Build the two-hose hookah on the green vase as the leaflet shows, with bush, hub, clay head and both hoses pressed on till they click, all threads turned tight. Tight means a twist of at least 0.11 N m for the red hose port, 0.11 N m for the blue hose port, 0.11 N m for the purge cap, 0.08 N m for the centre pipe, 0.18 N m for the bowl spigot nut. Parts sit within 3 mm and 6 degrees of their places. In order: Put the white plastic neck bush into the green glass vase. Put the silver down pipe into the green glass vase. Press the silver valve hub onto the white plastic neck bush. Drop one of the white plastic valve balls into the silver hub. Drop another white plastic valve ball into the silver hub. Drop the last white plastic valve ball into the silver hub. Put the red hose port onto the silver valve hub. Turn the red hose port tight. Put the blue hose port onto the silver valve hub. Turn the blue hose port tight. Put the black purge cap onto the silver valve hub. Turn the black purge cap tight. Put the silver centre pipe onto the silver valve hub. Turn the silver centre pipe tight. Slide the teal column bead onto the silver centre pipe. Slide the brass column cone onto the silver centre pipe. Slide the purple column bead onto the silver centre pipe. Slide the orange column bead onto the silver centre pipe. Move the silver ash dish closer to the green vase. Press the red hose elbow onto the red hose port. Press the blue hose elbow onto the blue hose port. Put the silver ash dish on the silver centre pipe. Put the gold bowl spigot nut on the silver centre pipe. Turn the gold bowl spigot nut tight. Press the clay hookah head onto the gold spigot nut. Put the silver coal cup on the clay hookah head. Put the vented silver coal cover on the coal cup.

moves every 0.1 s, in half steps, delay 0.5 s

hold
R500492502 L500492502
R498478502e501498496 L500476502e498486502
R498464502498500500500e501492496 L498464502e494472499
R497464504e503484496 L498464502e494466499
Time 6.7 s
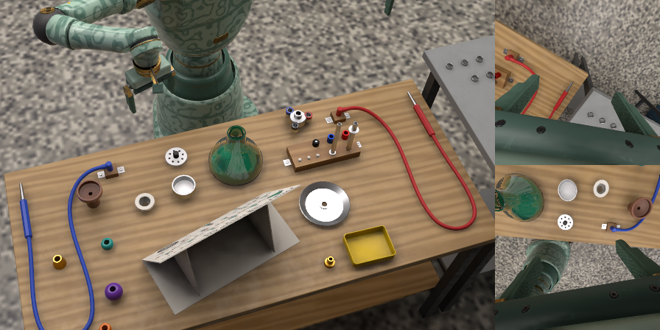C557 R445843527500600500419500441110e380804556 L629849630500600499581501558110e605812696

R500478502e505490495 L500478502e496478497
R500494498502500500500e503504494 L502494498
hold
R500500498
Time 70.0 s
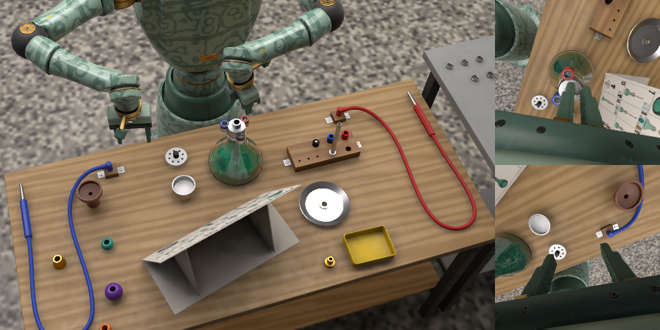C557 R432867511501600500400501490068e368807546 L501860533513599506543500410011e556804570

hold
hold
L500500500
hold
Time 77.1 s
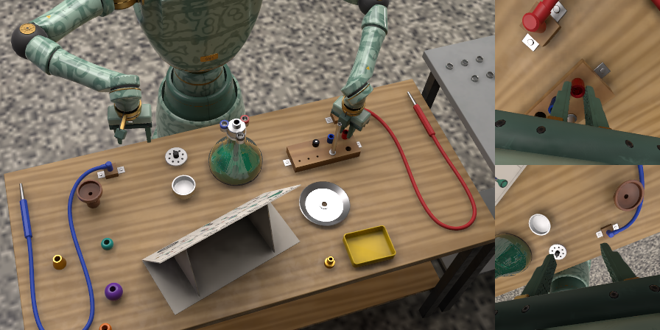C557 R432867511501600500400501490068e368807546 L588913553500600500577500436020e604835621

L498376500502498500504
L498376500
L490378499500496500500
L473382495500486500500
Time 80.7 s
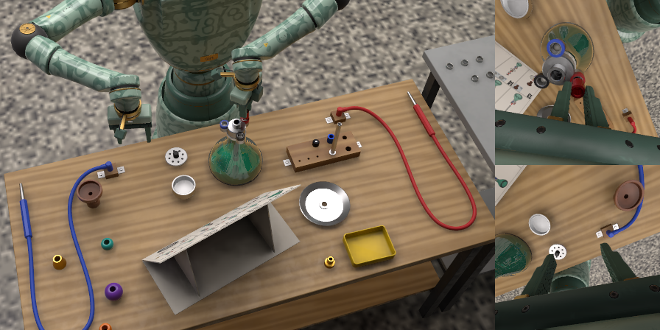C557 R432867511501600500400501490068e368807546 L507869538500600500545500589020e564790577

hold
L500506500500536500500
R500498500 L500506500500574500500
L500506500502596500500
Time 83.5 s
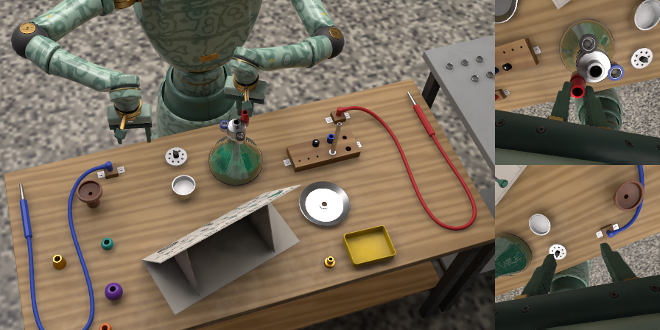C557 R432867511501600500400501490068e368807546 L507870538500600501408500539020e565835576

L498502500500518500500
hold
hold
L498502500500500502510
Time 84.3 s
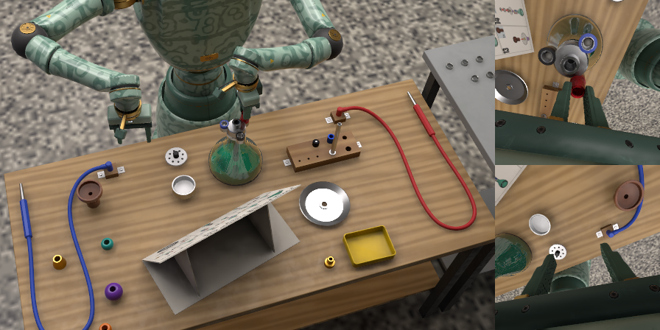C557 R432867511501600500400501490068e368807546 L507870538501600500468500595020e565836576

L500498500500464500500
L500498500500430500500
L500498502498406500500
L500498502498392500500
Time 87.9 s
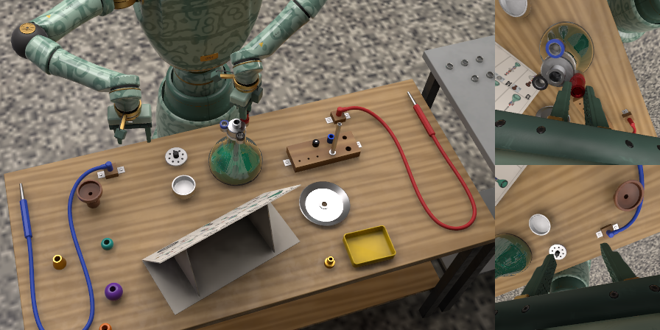C557 R432867511501600500400501490068e368807546 L507870538500600500544500590020e556780578

L500500502500594500500
L500502502502608500500
L500502502502612500500
L500502502502614500500
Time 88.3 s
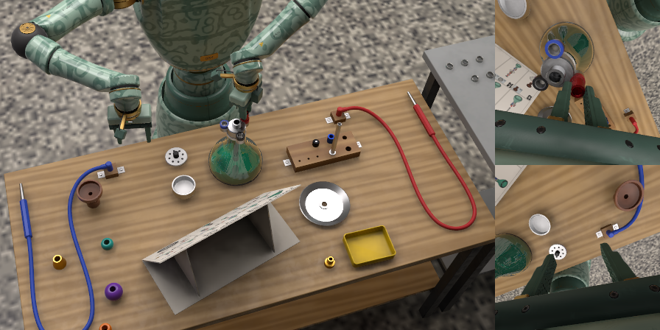C557 R432867511501600500400501490068e368807546 L507870538500600500555500583020e557781578

L500502502502614500500
L500502502502614500500
L500502502502614500500
L500502502502614500500
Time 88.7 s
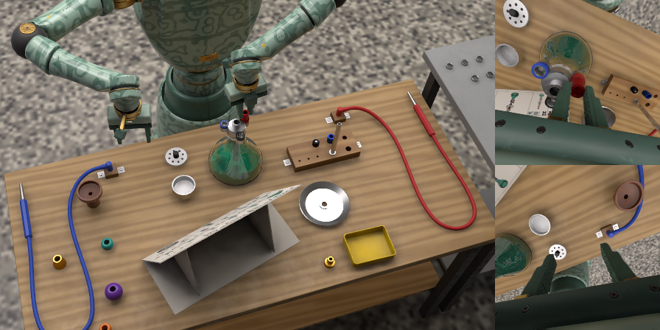C557 R432867511501600500400501490068e368807546 L507870538500600499598500520020e563790577

L500502502502614500500
L500502502500614500500
L500502502500614500500
L500502502502614500500
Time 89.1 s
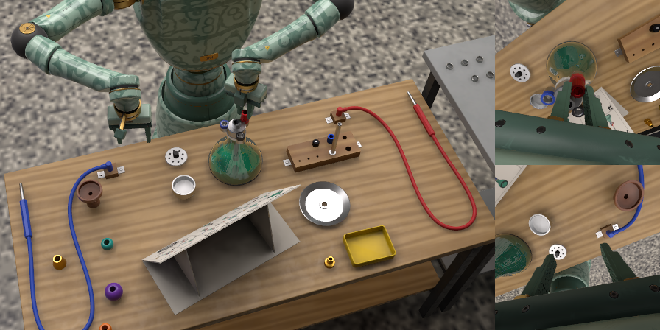C557 R432867511501600500400501490068e368807546 L507870538499600500577500437020e567800576

L500502500502614500500
L500502500500614500500
L500502500500614500500
L500502500502614500500
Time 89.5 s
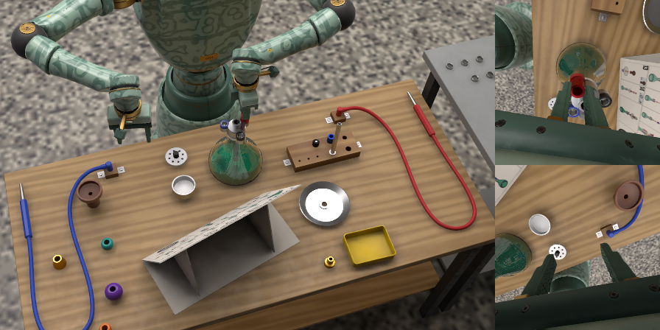C557 R432867511501600500400501490068e368807546 L507870538499600500500500400020e569808575

L500502500500614500500
L500502500500614500500
L500502500500614500500
L498502500500614500500e490546501
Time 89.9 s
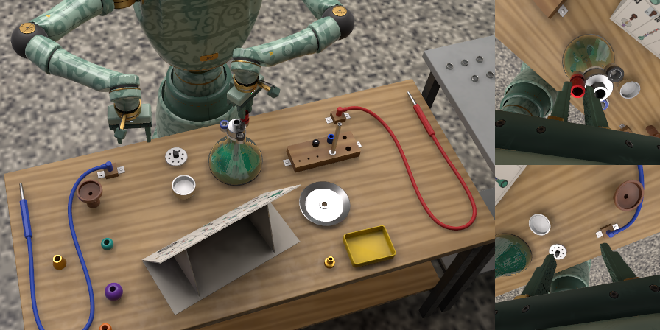C557 R432867511501600500400501490068e368807546 L507870538499600500423500437020e570817575

L498502500500614500500
L498502498502614500500
L498502498502602500500
L498502500500582500500
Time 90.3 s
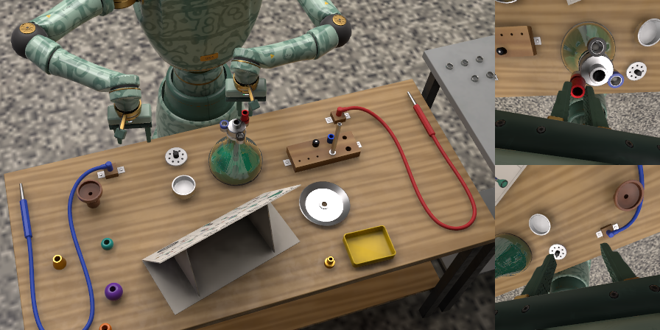C557 R432867511501600500400501490068e368807546 L507870538500600500402500519020e569825575

L498502500500548500500e490526503
L498502500500516500500
hold
hold
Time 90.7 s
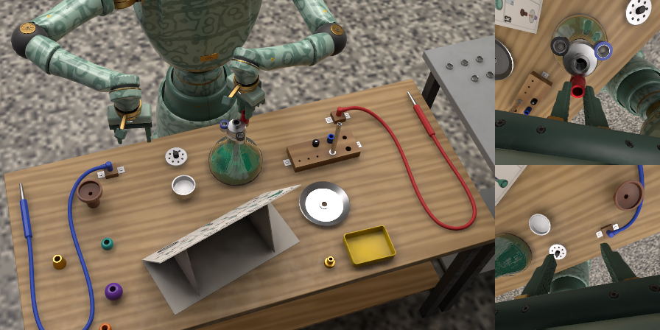C557 R432867511501600500400501490068e368807546 L507870538500600501449500586020e566833576

L498502500500500500510
L498502500500500500508
hold
hold
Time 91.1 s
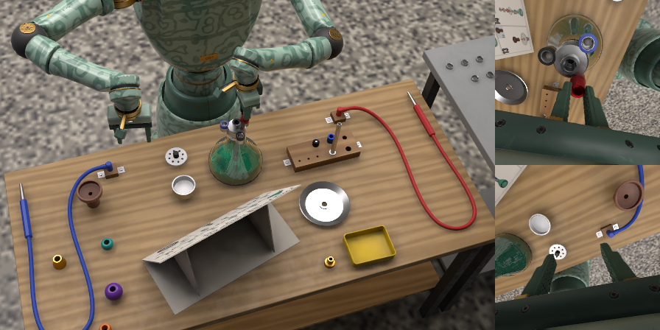C557 R432867511501600500400501490068e368807546 L507871538500600500468500595020e565836576

L498498502500480500500
L498498502498450500500
L500498500498422500500
L500500500498404502500
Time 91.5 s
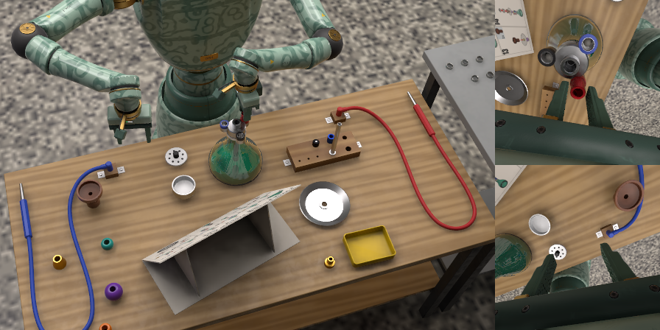C557 R432867511501600500400501490068e368807546 L507871538500600500469500595028e565836576

L500498502498396502500
L500498502500394500500
L500498500500394500500e506468497
L500498500498394500500
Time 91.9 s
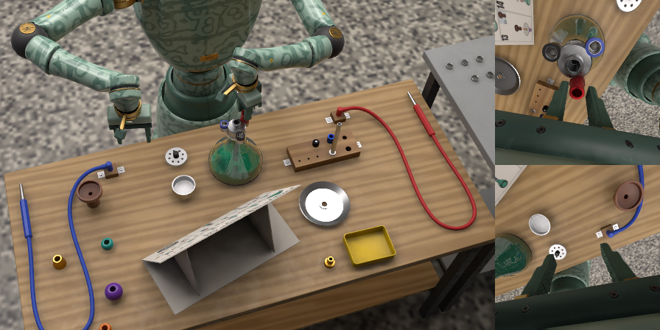C557 R432867511501600500400501490068e368807546 L507871538501600500438500578028e566832576

L502498502498396500500
L500498502498394500500
L500498502500394500500
L500498500500394502500
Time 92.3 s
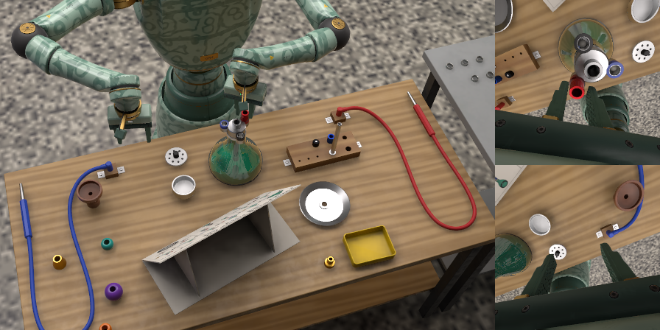C557 R432867511501600500400501490068e368807546 L507871538500600500400500508028e569824575

L500498500498394500500
L500498502498394500500
L500498502500394500500
L500500500500394500500e498472502
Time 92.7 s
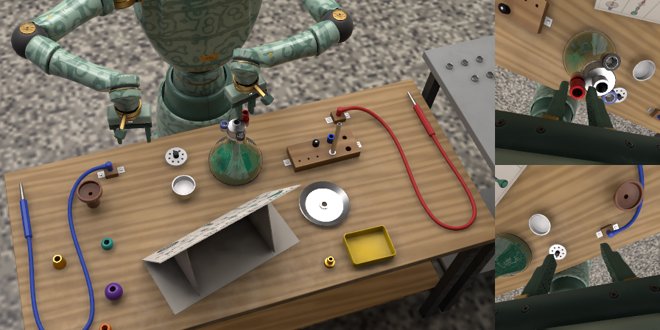C557 R432867511501600500400501490068e368807546 L507871538500600500426500433028e569816575

L500500500498394500500
L500498502498394500500
L500498502500396500500
L500498502500394502500
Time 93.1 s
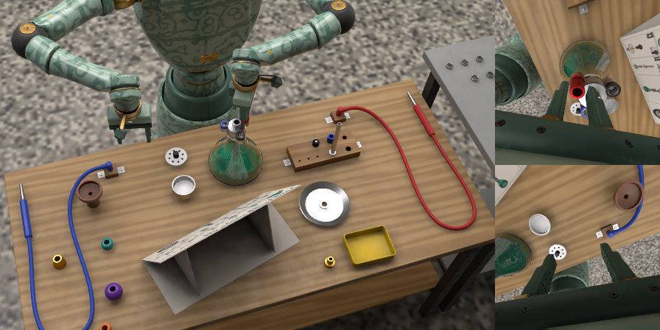C557 R432867511501600500400501490068e368807546 L507871538500600500499500400028e569807575

L500498500498394500500
L500498502498394500500
L500498502498400500500
L500498500500412500500
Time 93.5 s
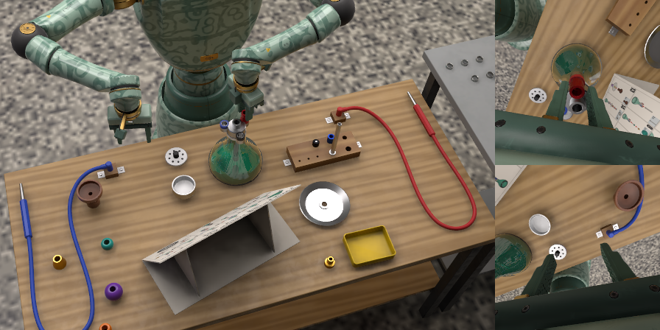C557 R432867511501600500400501490068e368807546 L507871538500600500572500431028e567800575

L500498500500438502500
L500498500500472500500
L500498502500494500494
hold
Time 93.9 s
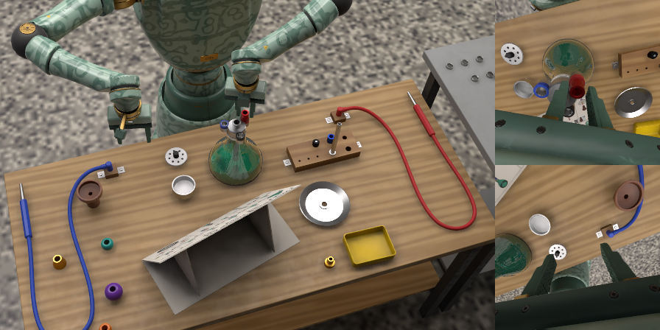C557 R432867511501600500400501490068e368807546 L507871538500600499600500504028e564792576

L500500502500502500494
L500500502500502500494
hold
hold
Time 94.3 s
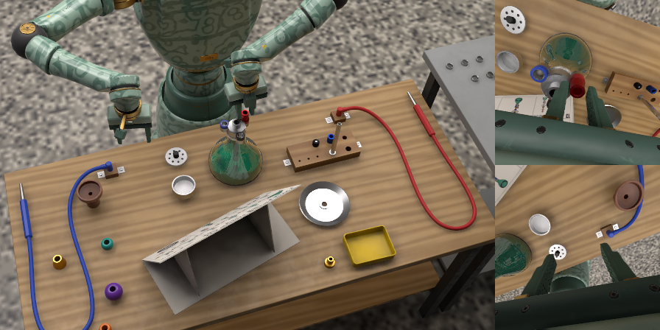C557 R432867511501600500400501490068e368807546 L507871538500600500595500533026e562789577

L500500502500518500494
L500500502500550500500
L500500502500578500500
L500500502502594500500
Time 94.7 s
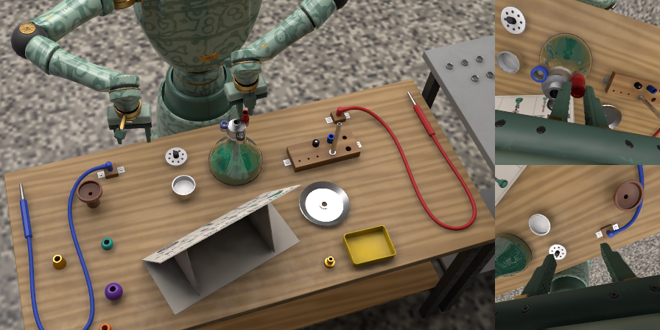C557 R432867511501600500400501490068e368807546 L507871538500600500595500532020e563789577

L500500502502604500500
L500500502502606500500
L500500502500606500500
L500500502500606500500
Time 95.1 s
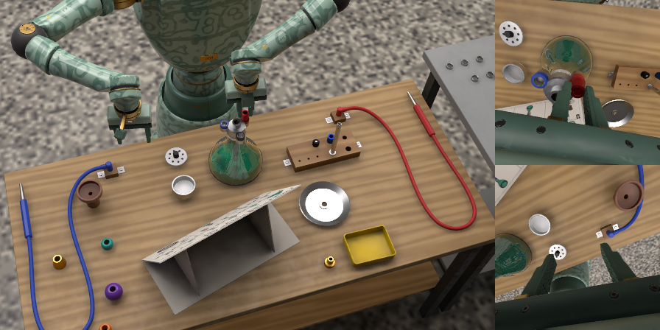C557 R432867511501600500400501490068e368807546 L507871538500600499600500498020e565793576

L500500502502606500500
L500500502502606500500
L500502502502608500500
L500502500500606500500
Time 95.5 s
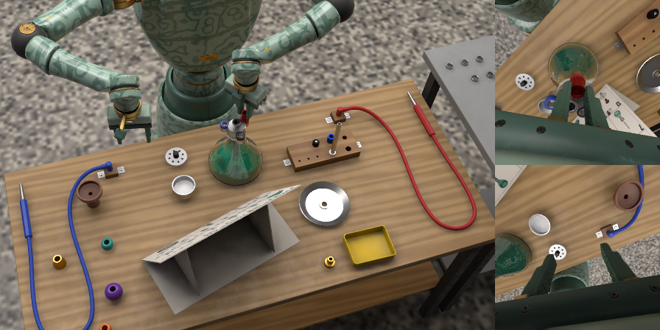C557 R432867511501600500400501490068e368807546 L507871538499600500567500426020e568801575

L500502500500606500500
L500502500502608500500
L500502500502606500500
L500502500500606500500
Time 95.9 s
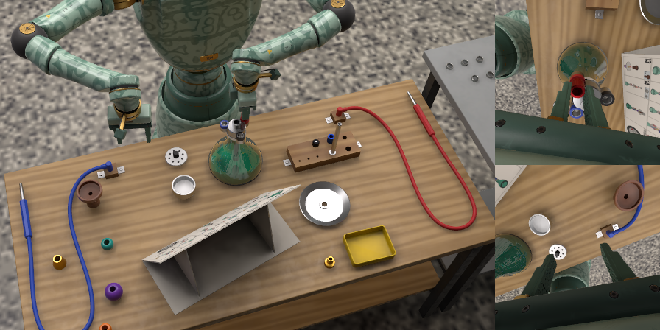C557 R432867511501600500400501490068e368807546 L507871538499600500491500400020e569810575

L500502500500606500500
L500502500500606500500
L500502500500606500500
L498502500502608500500e490542501
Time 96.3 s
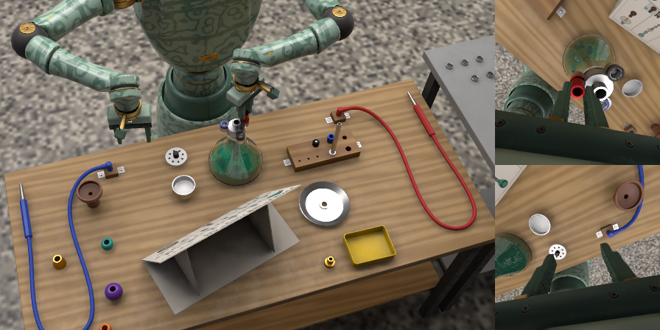C557 R432867511501600500400501490068e368807546 L507871538500600501421500439020e569817575

L498502500502606500500
L498502500500606500500
L498502500500600500500
L498502500500588500500
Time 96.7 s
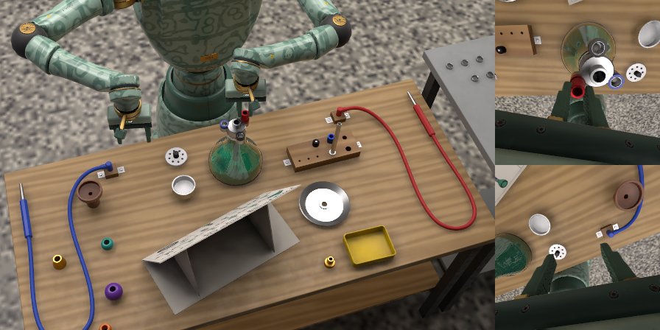C557 R432867511501600500400501490068e368807546 L507871538500600500400500506020e569823575

L498502500500564500500
L498500500500528500500
hold
hold
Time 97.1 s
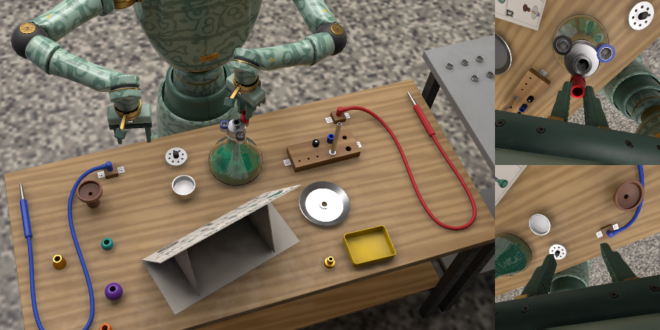C557 R432867511501600500400501490068e368807546 L507871538500600500443500582020e567833576

L498500500500500500510
L498500500500500500508
hold
hold
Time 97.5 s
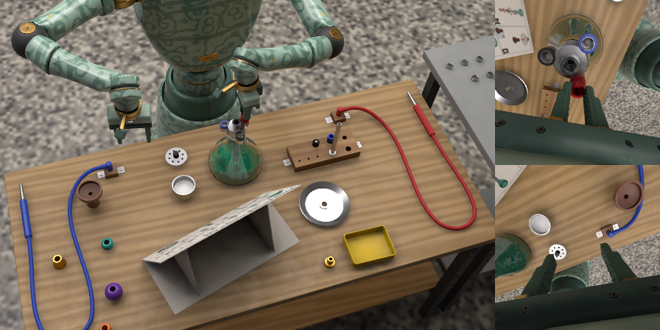C557 R432867511501600500400501490068e368807546 L507871538500600500468500595020e566835576

L500500502500494500500
L500500500500466500500e502496500
L500498500500434500500
L500498502498412500500
L500498502498400500500
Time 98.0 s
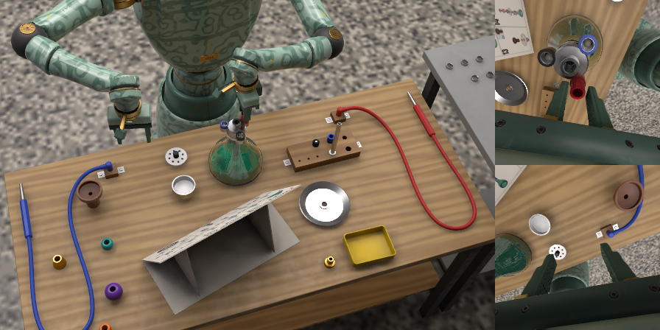C557 R432867511501600500400501490068e368807546 L507871538500600500468500595028e566835576

L500500502498396502500e510470499
L500500500498394500500
L500498500500394500500
L500496502498394502500
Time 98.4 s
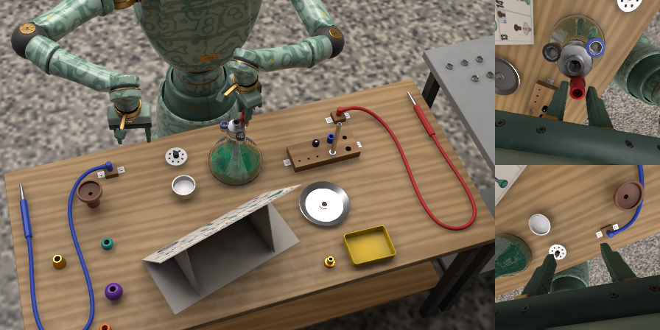C557 R432867511501600500400501490068e368807546 L507871538500600500437500578028e567831575

L500498502498394500500
L500500502500394500500e502470500
L502500500500394500500
L502500500500392500500
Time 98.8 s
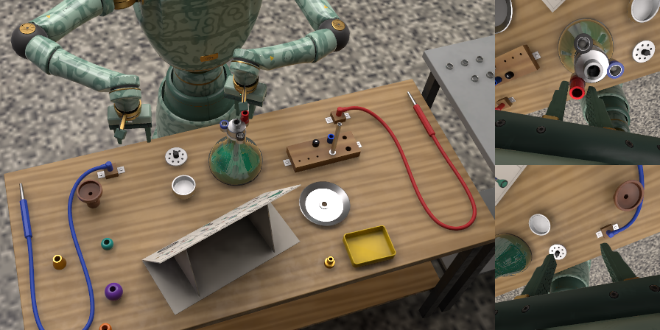C557 R432867511501600500400501490068e368807546 L507871538500600500400500509028e569823575

L500500500498392500500
L500500500498394500500
L502500500500396500500
L502500500500394500500
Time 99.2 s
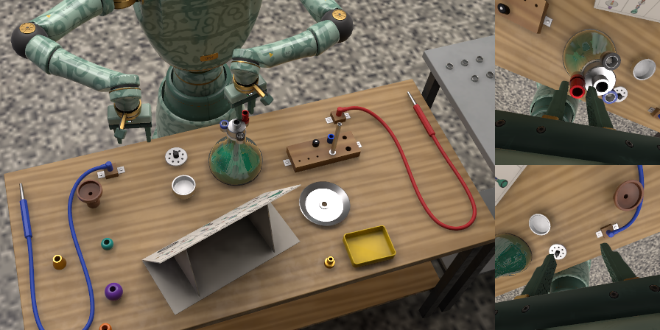C557 R432867511501600500400501490068e368807546 L507871538500600500426500433028e570816575

L500498500498394500500
L498496502498394500500
L500498502500394500500
L500498502500394500500
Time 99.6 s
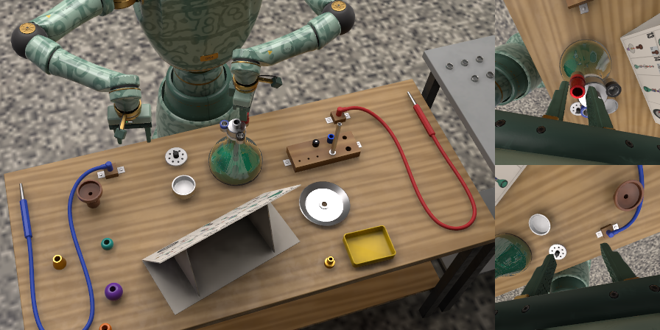C557 R432867511501600500400501490068e368807546 L507871538499600500498500400028e569807575

L500498502498392500500
L500498502498394500500
L500498500500406502500
L500498500500424502500
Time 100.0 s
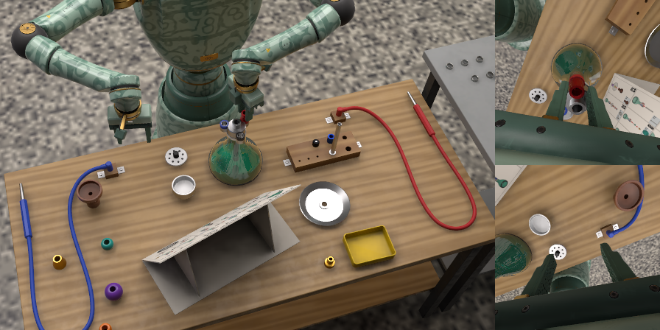C557 R432867511501600500400501490068e368807546 L507871538500600499572500431028e567799575

L500498502500456500500
L500498502498486500494
hold
hold
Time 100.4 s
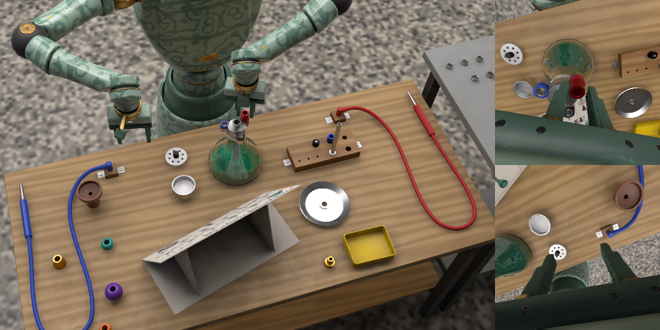C557 R432867511501600500400501490068e368807546 L507871538500600500600500505028e563791576

hold
hold
hold
L500500500500500500494
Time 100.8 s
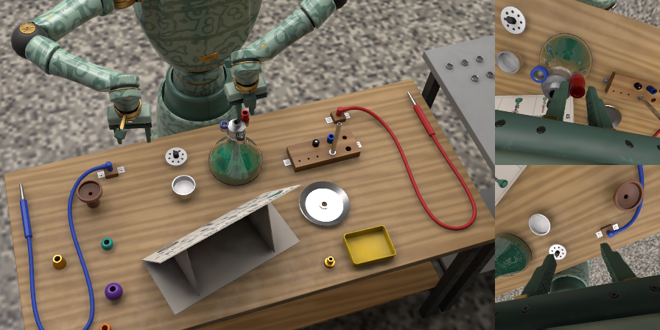C557 R432867511501600500400501490068e368807546 L507871538500600499595500532028e563789577

hold
L500500500500506500500
L500500500500534500500
L500500502500564500494
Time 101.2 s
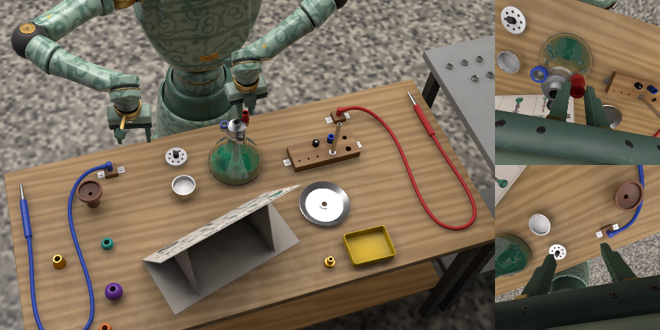C557 R432867511501600500400501490068e368807546 L507871538500600499595501532022e563789577

L500500502502588500500
L500500502502600500500
L500500500502604500500
L500500502500606500500
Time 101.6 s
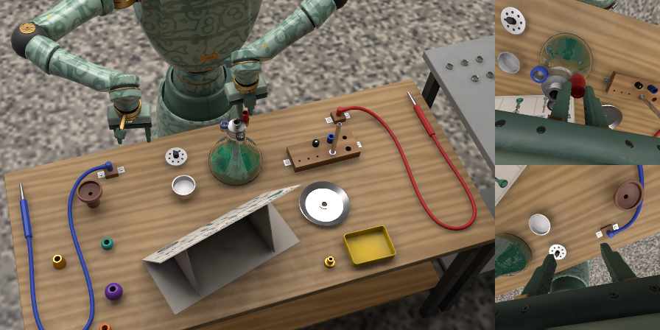C557 R432867511501600500400501490068e368807546 L507871538500600500596500526020e563790576

L500500502500608500500
L500500500502606500500
L500500500502606500500
L500500502500606500500
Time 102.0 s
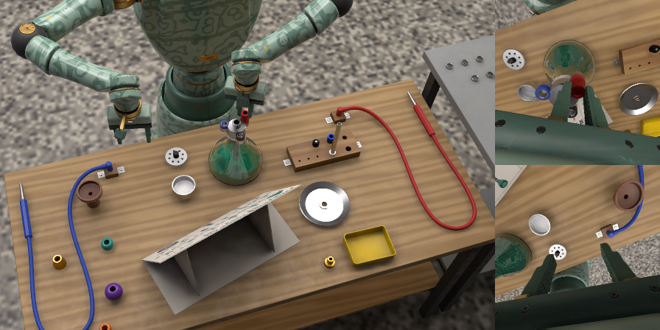C557 R432867511501600500400501490068e368807546 L507871538499600500591500459020e567798576

L500500502500606500500
L500500500500606500500
L500500500502608500500
L500500500502608500500
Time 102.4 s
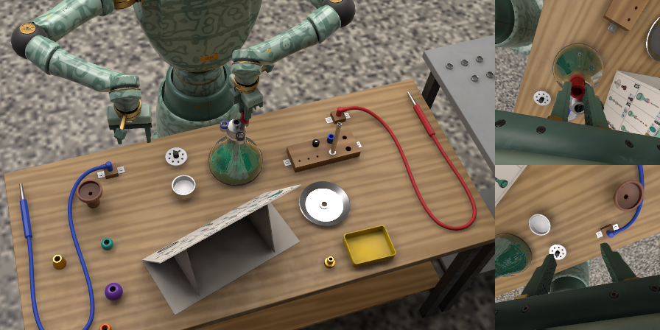C557 R432867511501600500400501490068e368807546 L507871538499600500532500405020e569806575

L500500500500606500500
L500500500500606500500
L500500500500608500500
L498500500500608500500e494542501
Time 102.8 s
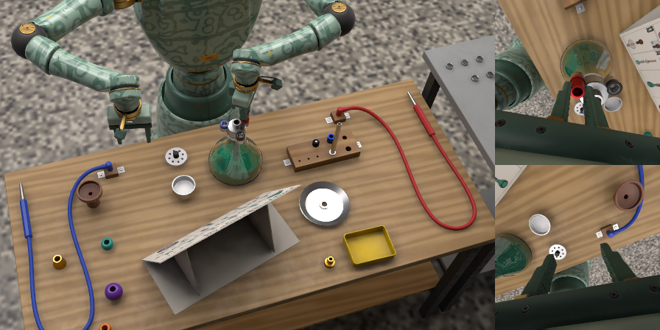C557 R432867511501600500400501490068e368807546 L507871538499600500452500412020e570814575

L498500502500608500500
L498502502502606500500
L498502502502596500500
L500500502500578500500
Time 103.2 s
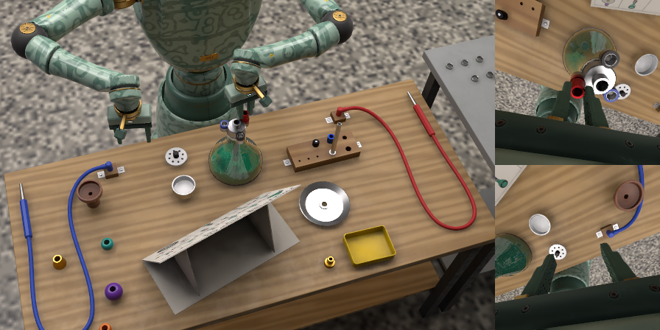C557 R432867511501600500400501490068e368807546 L507871538500600500403500475020e569822575

L500500502500548500500
hold
L498500500500502500504
hold
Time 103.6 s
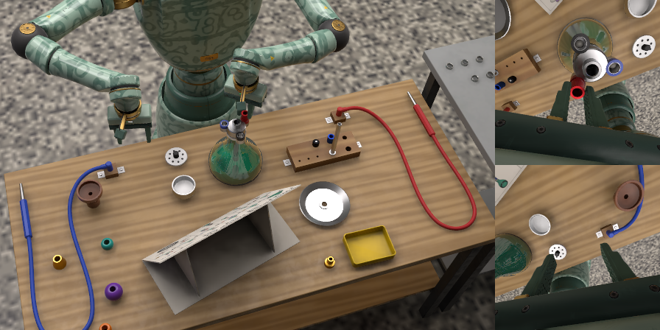C557 R432867511501600500400501490068e368807546 L507871538500600500415500552021e567830575

hold
hold
hold
L500500502500502500510
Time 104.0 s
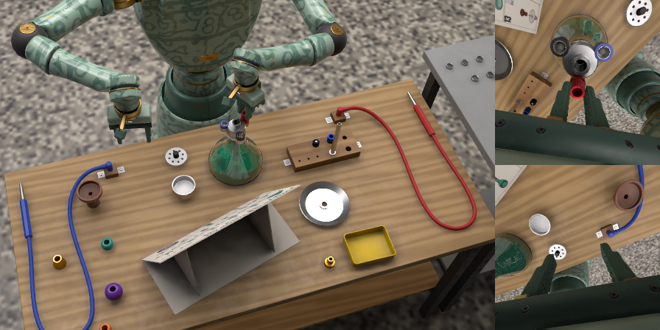C557 R432867511501600500400501490068e368807546 L507871538500600500433500575021e567831575

L500500500500502500507
L500500500
hold
L500492502
L500480502500498500500
L515476504500486500512
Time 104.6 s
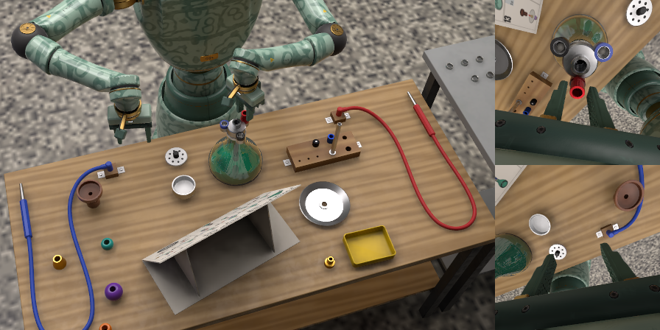C557 R432867511501600500400501490068e368807546 L507871538500600500434500575031e567831575

L543478509500466500500e536482518
L572496513498452500500
L593524517498446500500
L601544518500448500500
